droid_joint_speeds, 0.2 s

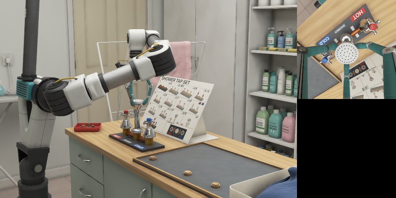R joints 120 34 -91 97 -69 99 -137, 485 -65 1068, 0 0 -100, 94 35 0, 50, tips 0 -31 199, 27 16 199, -28 16 199. Torso joints 271. Base. Camera -575 -1607 1430, 58 79 -18, 81 -59 -1

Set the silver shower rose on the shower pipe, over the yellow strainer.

[0.00, 0.00, 0.00, 0.00, 0.00, 0.00, 0.00, 0.80, 0.000, 0.000, 0.000, 0.000, 0.000, 0.000, 0.000, 0.000, 0.000, 0.000, 0.000, 0.000, 0.00]
